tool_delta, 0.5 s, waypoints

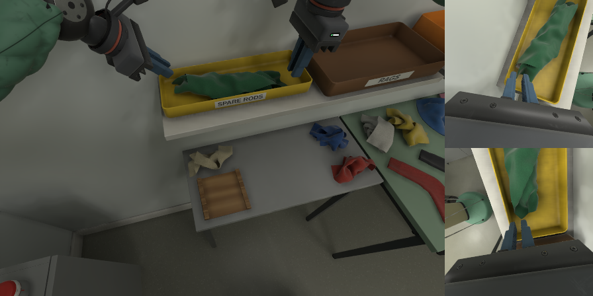R 155 306 395, -14 99 -3, -23 -1 97, 11. L -137 303 400, 46 80 39, 37 22 -90, 13. Base. Camera 748, -2 85 52, 100 3 0

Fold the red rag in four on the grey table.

R505504473491509501509 L514512466489480505503 B500500500
